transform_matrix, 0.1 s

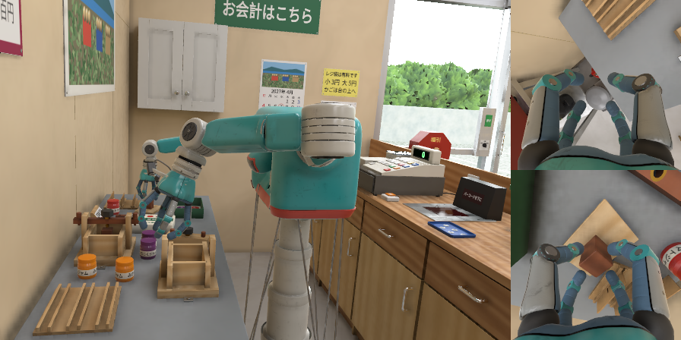R 497 -559 843, 1 -1 -100, 94 -34 1, 45, tips 0 -29 124, 29 0 123, 0 29 123, -29 0 123. L 421 407 1029, 39 13 -91, 11 -99 -10, 44, tips 0 29 123, 29 0 123, 0 -29 123, -29 0 123. Base. Camera 389 1289 1332, -18 -97 -19, -98 17 6
right matrix: 0.340 0.940 0.006 0.497 0.940 -0.340 -0.009 -0.559 -0.007 0.009 -1.000 0.843; gripper: 0.045; thumb: 0.000 -0.029 0.124; index: 0.029 0.000 0.123; middle: 0.000 0.029 0.123; ring: -0.029 0.000 0.123
left matrix: 0.912 0.109 0.395 0.421 0.061 -0.989 0.132 0.407 0.405 -0.096 -0.909 1.029; gripper: 0.044; thumb: 0.000 0.029 0.123; index: 0.029 0.000 0.123; middle: 0.000 -0.029 0.123; ring: -0.029 0.000 0.123
base: 0.000 0.000 0.000

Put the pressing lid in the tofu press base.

right matrix: 0.340 0.940 0.007 0.498 0.940 -0.340 -0.010 -0.559 -0.007 0.010 -1.000 0.842
left matrix: 0.913 0.109 0.394 0.421 0.060 -0.989 0.133 0.407 0.404 -0.097 -0.909 1.029; gripper: 0.045; ring: -0.030 0.000 0.123
